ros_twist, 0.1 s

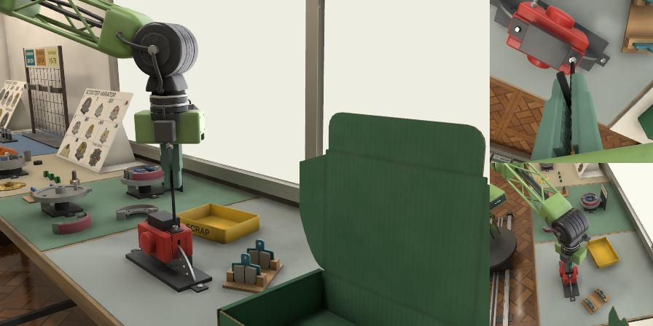R 1030 -88 160, 0 1 -100, 100 3 0, 4. Base. Camera 1286 -922 395, -15 97 -21, 99 15 -2

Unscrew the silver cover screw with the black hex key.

twist: {linear: {x: 0.005, y: -0.002, z: -0.001}, angular: {x: 0.00, y: 0.00, z: -1.56}}
gripper: {position: 0.000}
cmd_vel: {linear: {x: 0.000, y: 0.000}, angular: {z: 0.00}}
